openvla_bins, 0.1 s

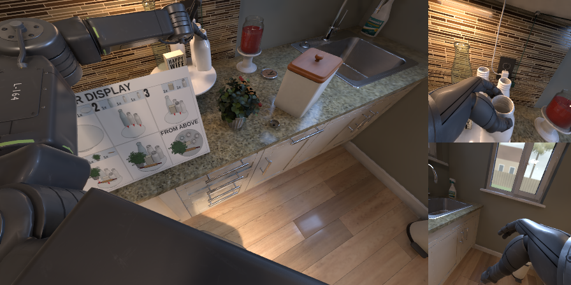R 701 65 349, 2 4 100, 91 -41 0, 74, tips 12 -4 105, 20 82 105, 5 83 105, -8 34 55, -18 32 50. L -51 -396 600, 60 -10 79, 66 62 -42, 37, tips 12 -13 104, 19 -62 105, 5 -64 105, -9 -36 47, -18 -36 43. Base. Head 20 55. Camera 530, 0 -57 -82

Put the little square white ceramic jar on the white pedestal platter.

128 128 128 128 128 128 234 128 128 128 128 128 128 128 128 128 128 128 128 128 128 128 125 127 135 128 130 130 72 128 128 128 128 128 128 128 128 128 128 128 128 128 128 128 128 128 128 128 128
